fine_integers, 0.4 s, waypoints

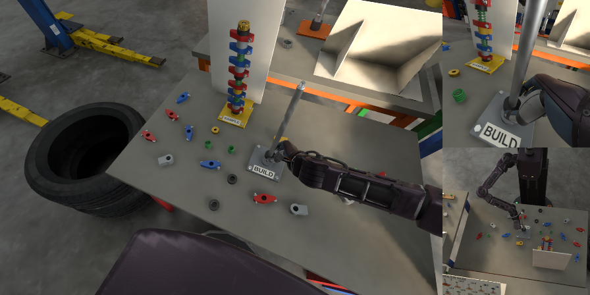R 463 0 783, -1 50 -87, 100 1 -1, 16, tips 15 20 105, 14 59 105, 5 38 53, -9 36 47, -18 35 43. Base. Head 24 59. Camera 114 26 1335, 47 22 -85, 41 -91 0
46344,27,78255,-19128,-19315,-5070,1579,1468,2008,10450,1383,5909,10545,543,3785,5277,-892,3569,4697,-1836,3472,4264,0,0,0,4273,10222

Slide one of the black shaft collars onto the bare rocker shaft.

46397,-25,75172,-19163,-19296,-5103,97,1654,4092,9792,1598,3801,9842,544,3789,5316,-911,3590,4671,-1774,3395,4326,0,-1,0,4273,10222
